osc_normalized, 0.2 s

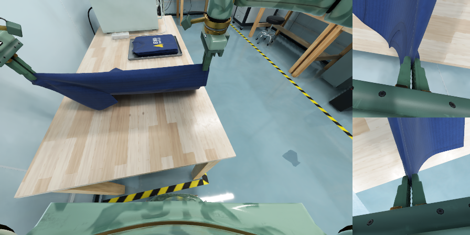R 585 -109 225, 9 2 -100, 99 8 9, 5. L 529 513 224, 9 1 -100, -99 -9 -9, 5. Base. Head 0 56. Camera 171 1 482, 57 0 -82, 0 -100 0

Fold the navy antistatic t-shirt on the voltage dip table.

[-0.082, -0.008, -0.056, -0.003, -0.037, -0.004, 0.87, -0.083, -0.010, -0.059, 0.002, -0.051, 0.002, 0.88, 0.000, 0.000, 0.000, 0.000, 0.000]
